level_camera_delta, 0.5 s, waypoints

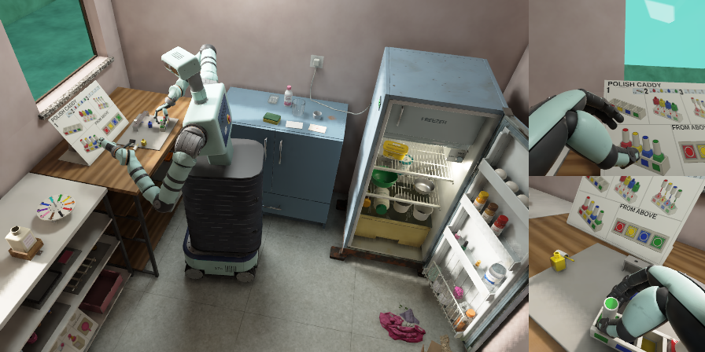R -558 1300 1887, 4 83 -55, -100 6 2, 22, tips 12 21 104, 20 56 105, 6 57 105. L -744 1196 1549, -34 45 82, 86 50 8, 37, tips 13 -14 104, 18 -64 106, 4 -64 105. Base. Camera 2125, 2 67 74, 100 -3 0

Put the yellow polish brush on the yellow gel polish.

R495430495500500503508t500497500i500505500m500505500 L500500500500500500501t500500500i500501500m500500500 B500500500
